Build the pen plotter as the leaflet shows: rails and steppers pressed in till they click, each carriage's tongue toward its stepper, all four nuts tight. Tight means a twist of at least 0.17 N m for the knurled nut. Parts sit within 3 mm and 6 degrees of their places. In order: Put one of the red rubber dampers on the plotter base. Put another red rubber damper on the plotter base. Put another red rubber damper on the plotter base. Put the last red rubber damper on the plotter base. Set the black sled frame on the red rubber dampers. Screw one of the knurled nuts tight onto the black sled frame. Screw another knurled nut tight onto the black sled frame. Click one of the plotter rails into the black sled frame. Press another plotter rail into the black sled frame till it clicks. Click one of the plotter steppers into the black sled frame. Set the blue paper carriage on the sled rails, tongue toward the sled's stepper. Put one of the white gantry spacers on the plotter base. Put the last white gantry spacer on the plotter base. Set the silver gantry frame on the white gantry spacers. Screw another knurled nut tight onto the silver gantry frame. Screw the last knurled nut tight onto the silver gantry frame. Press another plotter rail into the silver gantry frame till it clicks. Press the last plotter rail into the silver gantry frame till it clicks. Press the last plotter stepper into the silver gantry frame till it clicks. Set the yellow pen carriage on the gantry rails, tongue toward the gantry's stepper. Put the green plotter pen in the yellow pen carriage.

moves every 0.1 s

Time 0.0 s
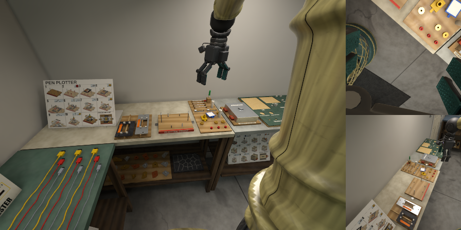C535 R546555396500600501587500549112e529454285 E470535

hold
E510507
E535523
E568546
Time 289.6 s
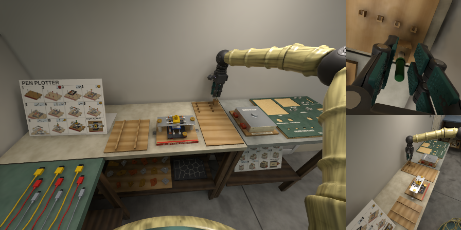C539 R575613448500600500493500600026e620532338 E497539

hold
hold
hold
hold
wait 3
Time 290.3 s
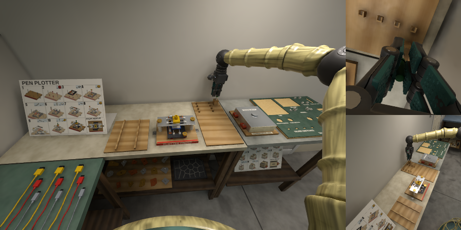C539 R575613448500600500493500600011e619532338 E497539

R500492500
R500483500
R499473499
R497467497e499488495
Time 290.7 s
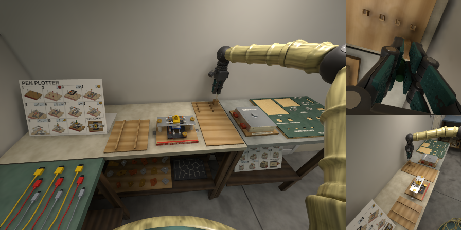C539 R575607448500600500493500600011e619529337 E497539

R489465490e500485492
R479468480e501481489
R466473469e502478486
R457479461e501477486
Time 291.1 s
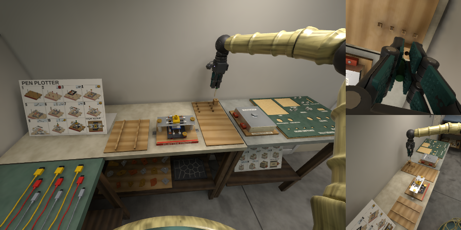C539 R568594442500600501493499600011e620521332 E497539

R453486457e500479487
R452489456e498480488
R452491456e495482490
R451491456e493482491
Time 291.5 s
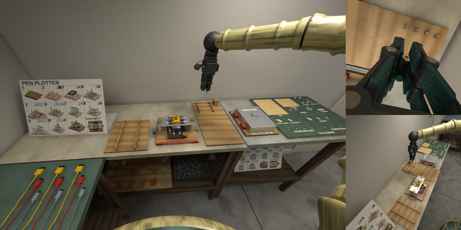C539 R546588421501600501493499600011e619512327 E497539

R451492455e490482493
R452492456e488482494
R453493457e486483495
R454493458e484484496
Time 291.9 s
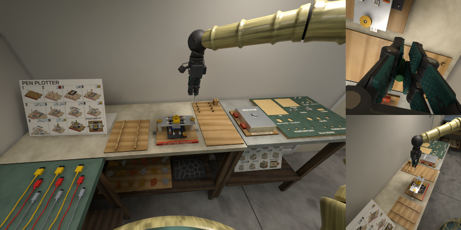C539 R525585402501600501493499600011e614503324 E497539

R455494459e483484497
R458495462e482485498
R463498467e483488499
R470500473e485491500
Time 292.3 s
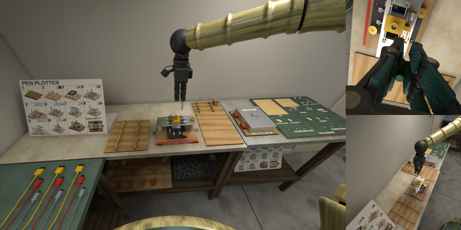C539 R508583386501600501493499600011e606497323 E497539

R480503481e490495501
R489505489
R495504496
hold
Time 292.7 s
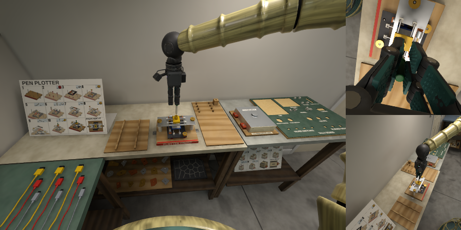C539 R502584380500600500493500600011e603495323 E497539

hold
hold
R499505500500500499500
R499510500500500498500
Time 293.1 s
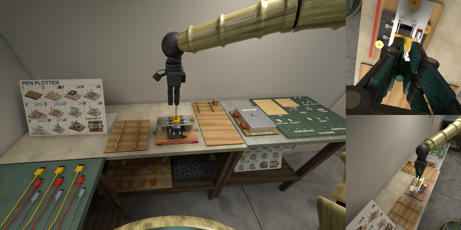C539 R502584381500600500493500600011e602495323 E497539

R499513500
R499515500
R500519500
R500523500e499508508
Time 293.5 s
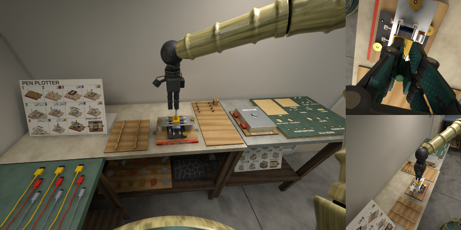C539 R502592381502600500493500600011e600497326 E497539

R500524500e499509508
R500522499e499508507
R499516499e499506505
R499510500
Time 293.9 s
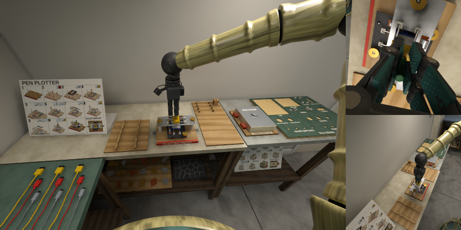C539 R502600381502600500493500600011e600500329 E497539

R500505500
hold
hold
R500501500500500500540
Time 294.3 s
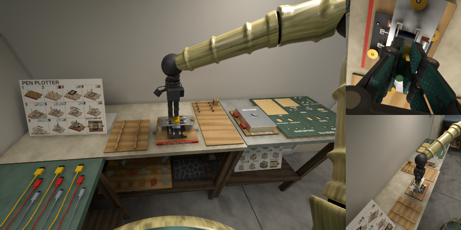C539 R502602381502600500493500600011e600500329 E497539

R500501500500500500540
R500501499500500500540
R500500499500500500540
R499500500500500500540
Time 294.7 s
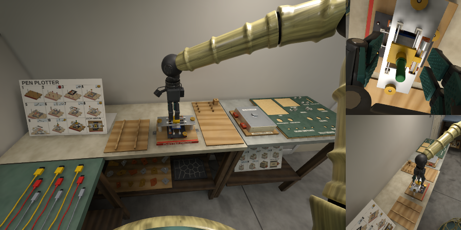C539 R502602381502600500493500600077e600500329 E497539

R499500500500500500540
R500500500500500500523
hold
hold
hold
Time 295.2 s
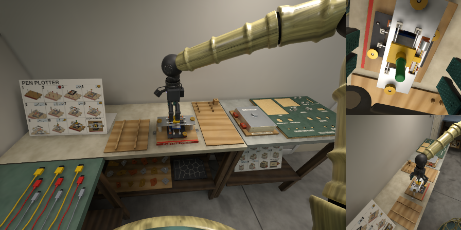C539 R502602381502600500493500600112e600500329 E497539

R499495500
R499488500
R500477499
R500465499e505490490
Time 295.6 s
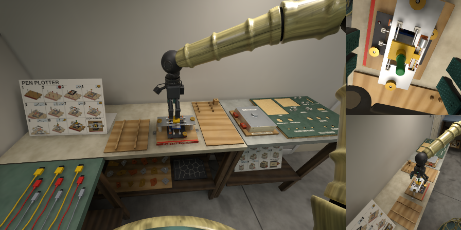C539 R502599381502600500493500600112e600498327 E497539

R504459498e509490487
R511460494e514489482
R520468489e521491479
R527479484e527495478
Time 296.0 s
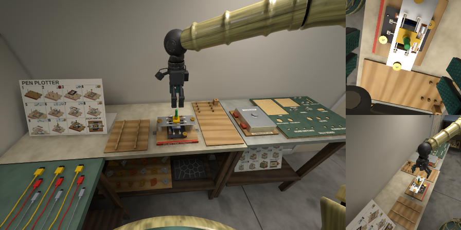C539 R506581378502600501493500600112e606494319 E497539

R526488485e526498481
R518493489e518500487
R509497494
hold
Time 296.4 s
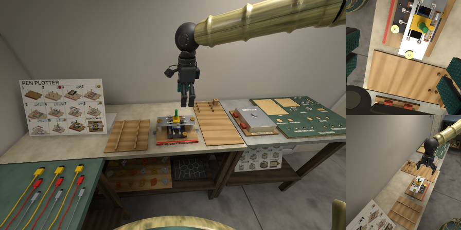C539 R515577373501600501493500600112e615493313 E497539

hold
R500500500
hold
hold
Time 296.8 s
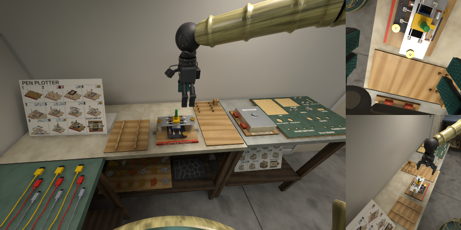C539 R515577373502600500493500600112e615493313 E497539

hold
hold
hold
hold
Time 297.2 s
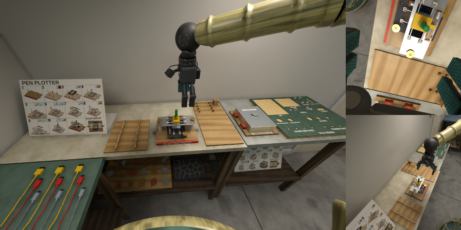C539 R515577373502600500493500600112e615493313 E497539

done
